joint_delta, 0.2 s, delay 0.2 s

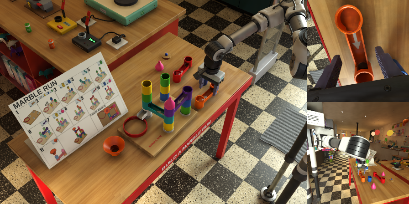R joints 75 89 -112 130 -105 74 -20, 581 -71 66, 1 0 -100, 98 -22 1, 62. Torso joints 674. Base. Camera 317 968 1145, 31 -59 -74, -89 -46 0

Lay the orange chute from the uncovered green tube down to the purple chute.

R487469450471449474504500 B500500500
